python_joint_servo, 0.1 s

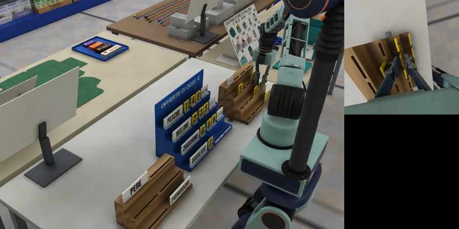R joints 73 50 18 81 -17 52 -140, 303 -516 109, 0 0 -100, -100 1 0, 19. Torso joints 400. Base. Camera -241 1077 1049, 46 -68 -57, -83 -56 1
arm.servo_j([1.279, 0.873, 0.308, 1.416, -0.304, 0.899, -2.446])
arm.gripper.move(0.019)
torso.move(0.400)
base.move(0.000, 0.000, 0.000)

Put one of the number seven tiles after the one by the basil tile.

arm.gripper.move(0.000)
